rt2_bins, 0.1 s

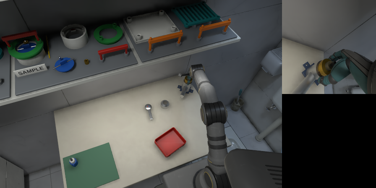R 625 -181 104, -2 2 -100, 83 -56 -3, 54, tips 13 6 104, 18 72 106, 4 72 106. Base. Camera -10 374 1053, 54 -21 -81, -34 -94 1

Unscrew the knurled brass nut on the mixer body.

0 128 128 128 127 128 94 96 128 130 128 128 127 128 128 126 128 128 128 128
